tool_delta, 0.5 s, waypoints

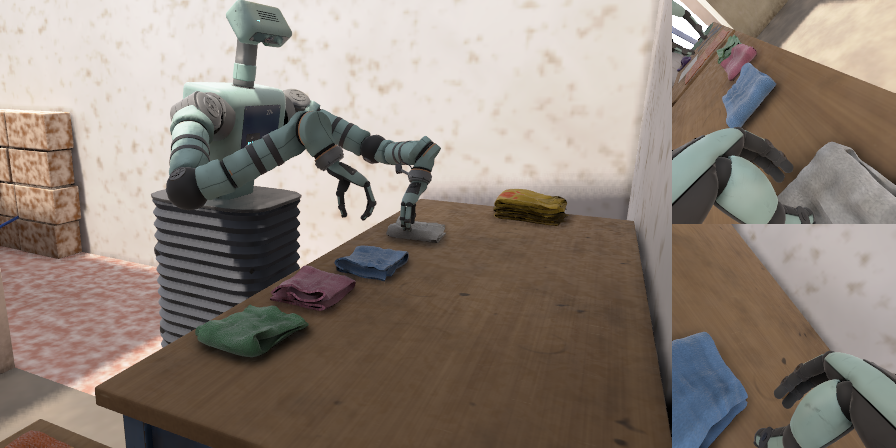R 43 267 1141, 0 100 0, 96 0 -29, 32, tips 13 17 105, 18 62 105, 4 61 105. L 207 367 1452, 7 99 14, 42 -16 89, 37, tips 12 -15 105, 18 -64 106, 3 -65 106. Base. Camera 1214, 0 25 97, 100 -1 0

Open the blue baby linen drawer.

R500500500500500500501t500500500i500500500m500500500 L500496526500500500501t500500500i500500500m500500500 B500500500
